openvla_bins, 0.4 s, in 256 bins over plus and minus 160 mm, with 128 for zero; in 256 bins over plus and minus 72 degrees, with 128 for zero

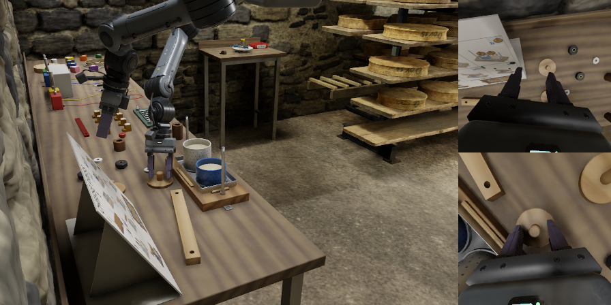R -231 73 1338, -4 100 6, -100 -4 4, 50. L -353 -65 1125, -33 88 34, -15 -41 90, 50. Base. Camera 653, 1 -91 -41

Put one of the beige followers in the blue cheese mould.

128 128 128 128 128 128 21 128 128 128 128 128 128 135 128 128 128
